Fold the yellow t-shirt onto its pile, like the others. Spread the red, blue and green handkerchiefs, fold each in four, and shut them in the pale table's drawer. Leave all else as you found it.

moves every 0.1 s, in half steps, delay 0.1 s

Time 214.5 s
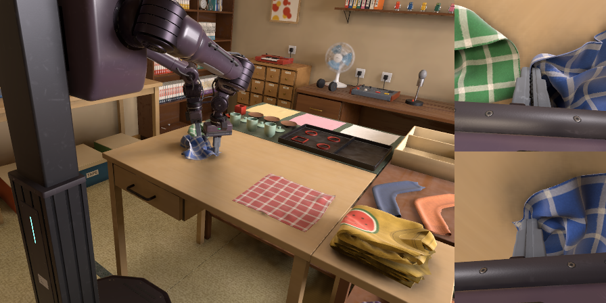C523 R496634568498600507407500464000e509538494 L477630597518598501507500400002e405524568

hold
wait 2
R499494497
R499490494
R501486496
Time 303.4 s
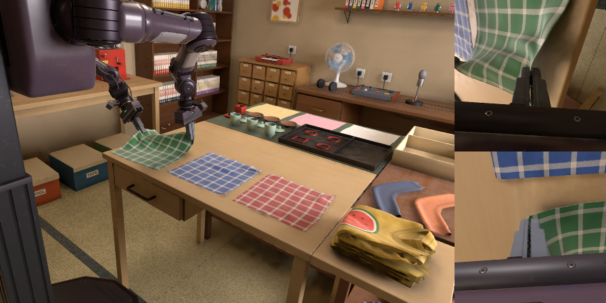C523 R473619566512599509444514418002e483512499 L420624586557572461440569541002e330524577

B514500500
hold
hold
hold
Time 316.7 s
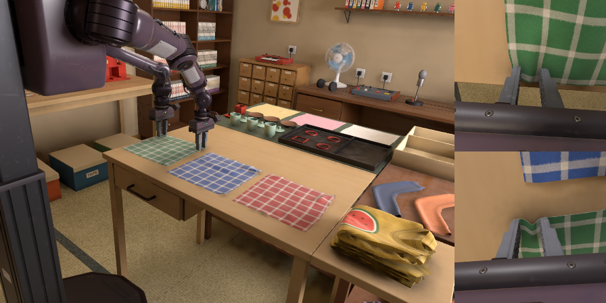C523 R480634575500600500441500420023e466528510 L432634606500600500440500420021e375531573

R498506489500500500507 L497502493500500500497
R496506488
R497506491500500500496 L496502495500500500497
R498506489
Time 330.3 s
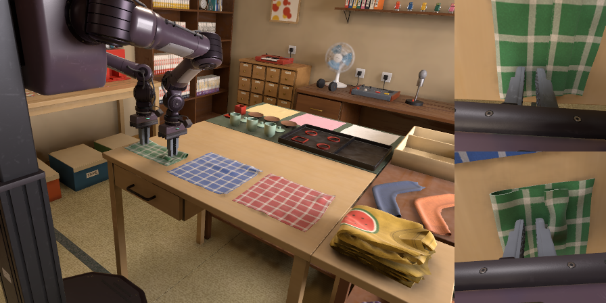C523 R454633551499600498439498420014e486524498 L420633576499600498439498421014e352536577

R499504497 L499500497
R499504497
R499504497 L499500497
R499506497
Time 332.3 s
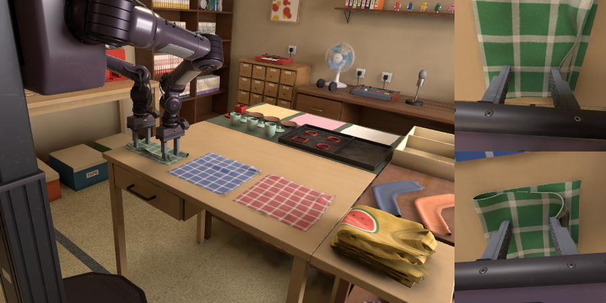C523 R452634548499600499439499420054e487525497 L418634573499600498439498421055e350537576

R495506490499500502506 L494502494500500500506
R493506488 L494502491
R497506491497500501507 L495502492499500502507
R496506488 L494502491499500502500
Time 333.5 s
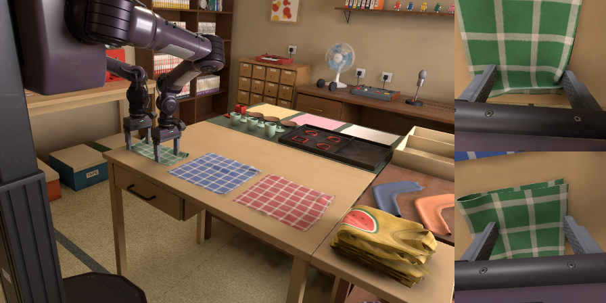C523 R449634545499600499439499421086e488526495 L415634570499600499439498421087e347538576

R495504490 L496502495
L496502495499500502496
hold
L498502496499500502503
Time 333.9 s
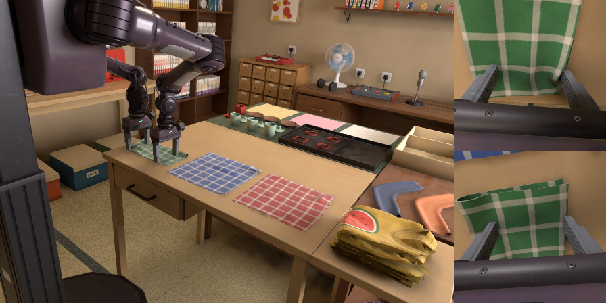C523 R449634544499600499439499421086e488526495 L415634569499600499439498421083e347538576

hold
hold
hold
hold
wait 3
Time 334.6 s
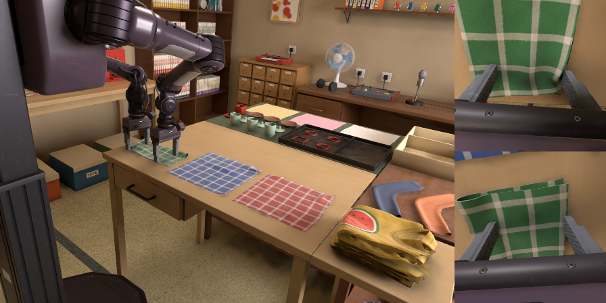C523 R449634544499600499439499421086e488526495 L414634569499600499439498421086e347538576

hold
R499486494 L499474497500494500500
R499468494 L499452497501488498500e492476512
R499456497500500500500 L501454498501486498500e497472512
R499458497501500498500 L499472497501484498500e503478509
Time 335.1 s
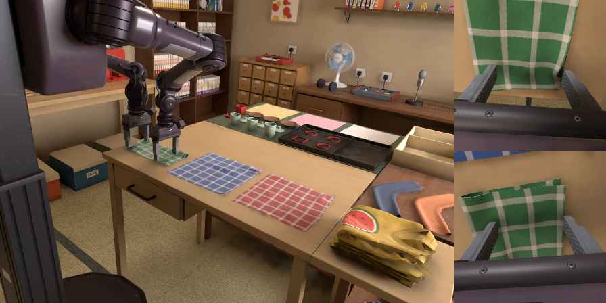C523 R448630544499600498439498421086e490523495 L414627569500600499444499417086e345534578

R502464497 L502484497500482500500e507482507
R505470496501500498500 L504490498500480500500e513484506
R513470494 L505494496500478500500e512490503
R521472490503500499492 L506494494500476500493
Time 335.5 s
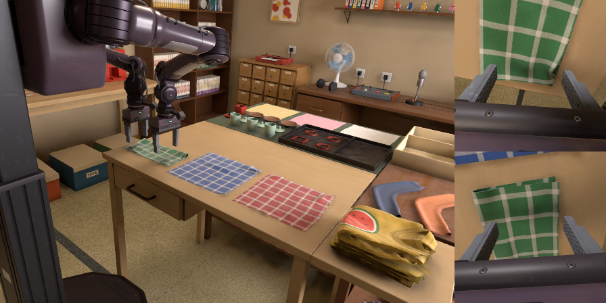C523 R449622543500600499439500420086e493519493 L415624569500600500457500410086e346531579

R530474486504498498500 L509492494500476500500e513494502
R538476482502498497483 L509494494500474500487e519488503
R546478480501500498500 L510494495500474500500e518492502
R552480479503500499489 L513494494500474500480e517500499
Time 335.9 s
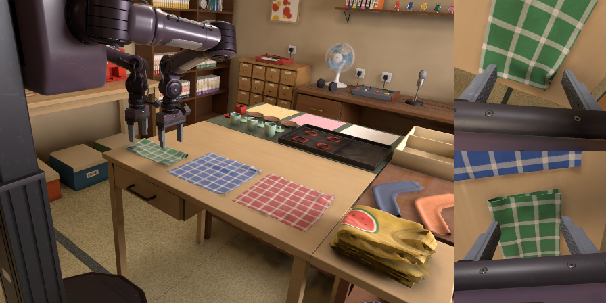C523 R457616541502600501440502420069e498515487 L417623568500600499475499403082e349529580

R556484477 L514494493500472500500e522496500
R559486476502500497491 L515496491500472500493e523490501
R559490476 L517496492500472500500e524494499
R556492477501500498492 L515496491502472501494e524502496
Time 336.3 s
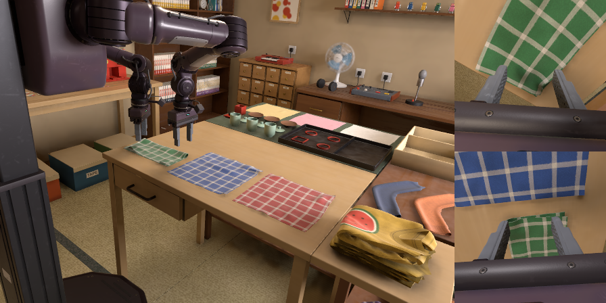C523 R469613536503600503440504420052e505511477 L420622567500600499496499400059e353528580

R553494477503500499500 L515496491502470501500e525498497
R546496480503500499492 L518496490500470500493e527492499
R528498487 L519498493500470500500e525494497
R508498495 L517498492500472500500
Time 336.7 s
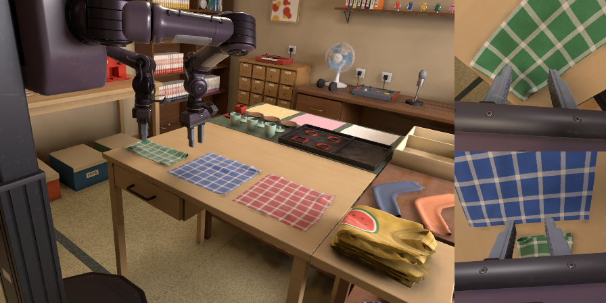C523 R481612532503600505440506420036e508509469 L425622565500600500519500402046e358527580

L514498493500472500500
L514498493500472500500e519500496
L514498493500472500500e523490498
L514498493500472500500e521494497
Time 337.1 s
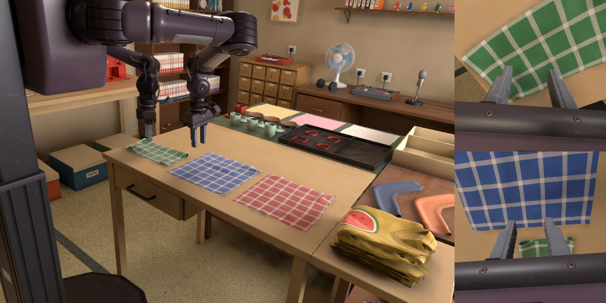C523 R481612532503600505440506420036e508509469 L428622564500600500540500409046e362526579

L513502494500474500500e518502495
L513502494500474500500
L512504493500476500500
L510506495500476500500
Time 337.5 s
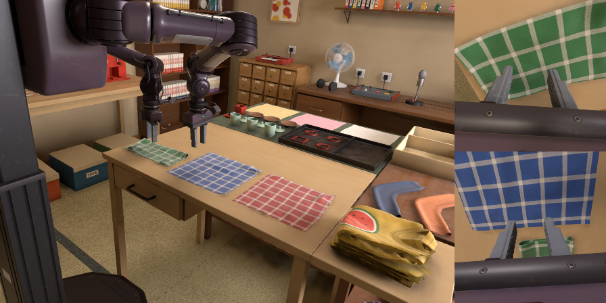C523 R481612532503600505440506420036e508509469 L432622562499600499558500419046e365527578

L510508495501478498500
L510508495501480498500
L509508494500480500500
L509508494500480500500
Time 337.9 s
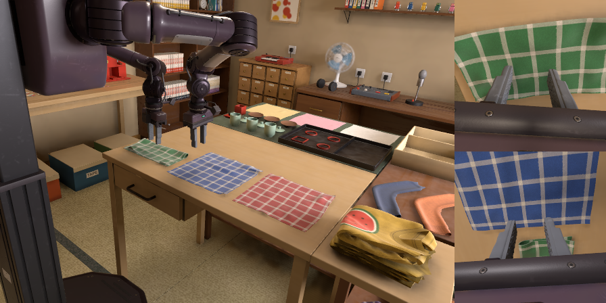C523 R481612532503600505440506420036e508509469 L435624561500600500571500430046e367530576

L508508495500482500500
L507506497500486500500
L502504497500492500500
hold
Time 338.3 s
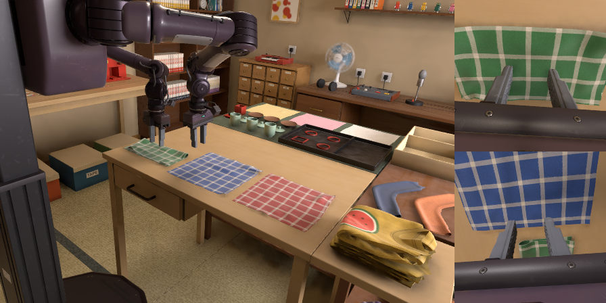C523 R481612532503600505440506420036e508510469 L437626561499600499579500439046e369532575

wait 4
L497498501
R497498501
L497498501
hold
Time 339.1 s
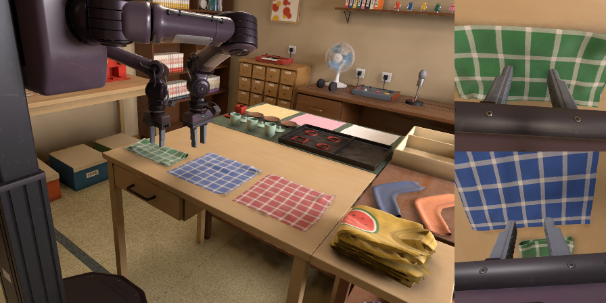C523 R481612532503600505440506420036e508510469 L437626561499600499580500439046e369532575

hold
L497506498
L495514497501500498500
L494520494
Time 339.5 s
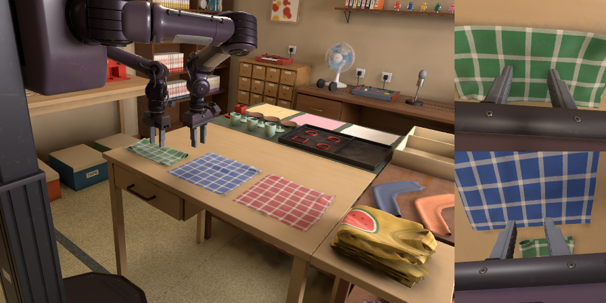C523 R481612532503600505440506420036e508510469 L436628561500600500580500439046e369533575

L494522494
L496520495
L498516496
hold
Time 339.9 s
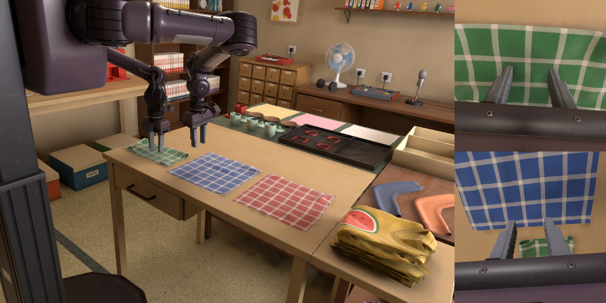C523 R481612532503600505440506420036e508510469 L436632560500600500579500439046e369535574

L498500499
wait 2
L497500501
L497502501
hold
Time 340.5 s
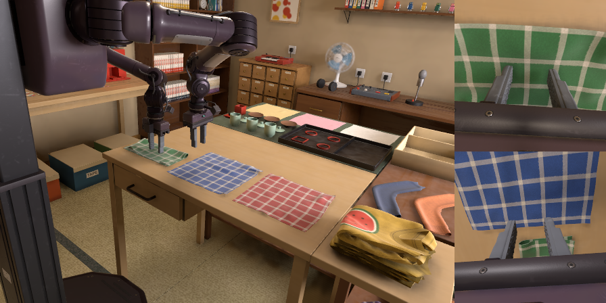C523 R481612532503600505440506420036e508510469 L436633560500600500580500439046e369535574

L498502499
hold
L497502498
hold
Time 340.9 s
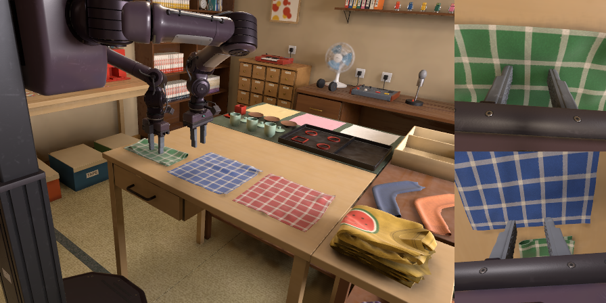C523 R481612532503600505440506420036e508510469 L436634560500600500580500439046e369535573

L498502499
L498502499501500498496
L498502499
hold
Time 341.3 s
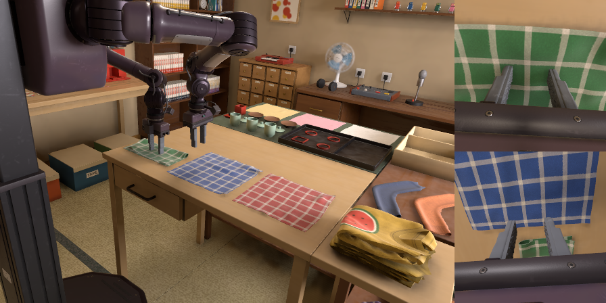C523 R481612532503600505440506420036e508509469 L436634560501600500580500439046e369536573

R498500499 L497504501
hold
hold
L498504499500500500496
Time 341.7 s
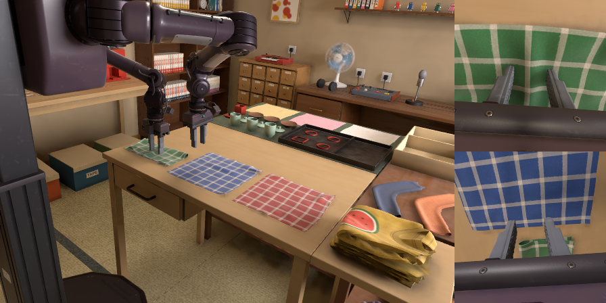C523 R481612532503600505440506420036e508510469 L436634560501600500580500439042e369536573

L499504502
hold
hold
L498504499500500500497
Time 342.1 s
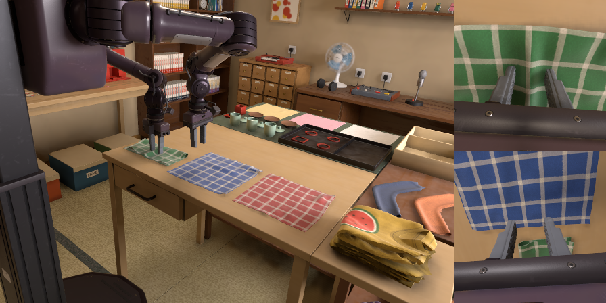C523 R481612532503600505440506420036e508510469 L436634560500600500580500439039e369536573

hold
L497504501
hold
L499504502500500500496
hold
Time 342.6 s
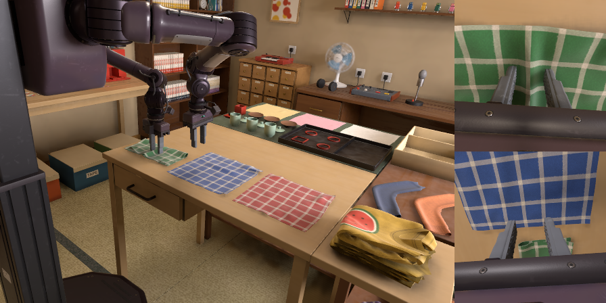C523 R481612532503600505440506420036e508510469 L436634560500600500579500439033e369536573

hold
hold
L499504502501498498496
hold
L497504501500500500500
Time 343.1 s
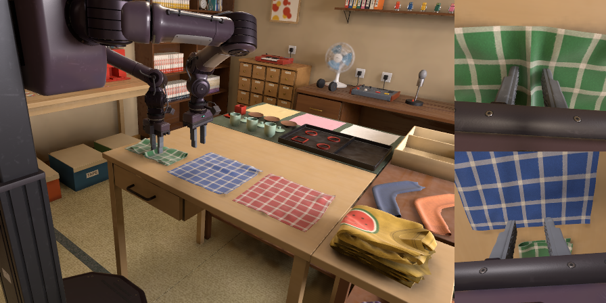C523 R481612532503600505440506420036e508510469 L436634560501600500580500440029e369536573

hold
L499504502500500500496
hold
hold
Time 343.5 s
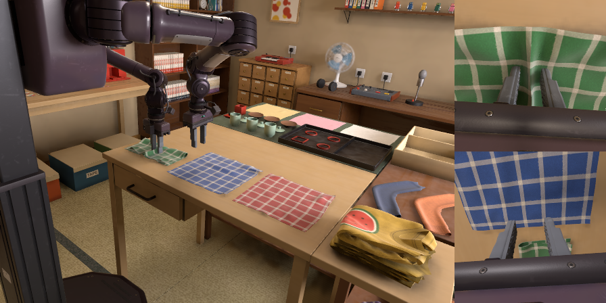C523 R481612532503600505440506420036e508510469 L436634560500600500580500440026e369536573

hold
L499504502500500500497
hold
hold
hold
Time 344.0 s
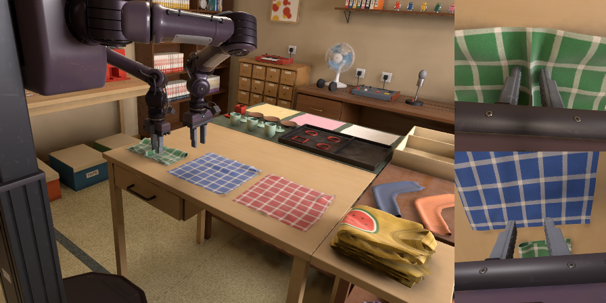C523 R481612532503600505440506420036e508510469 L437634561500600500580500439024e370536573

L499506502501500498495
hold
L497504501
hold
L499504502500500500497
